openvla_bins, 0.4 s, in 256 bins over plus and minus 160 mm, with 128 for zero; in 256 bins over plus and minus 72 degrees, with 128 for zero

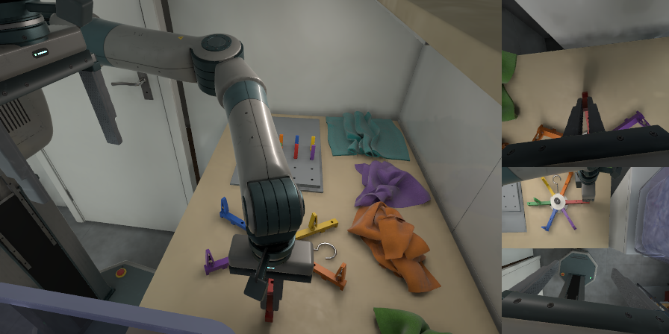R -246 -8 401, 2 79 62, -32 59 -74, 128. L 36 257 534, 3 79 62, -99 -7 13, 11. Base. Camera 592, -3 -79 -62

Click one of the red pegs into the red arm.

127 128 128 128 128 128 255 128 138 136 128 128 128 0 128 128 128
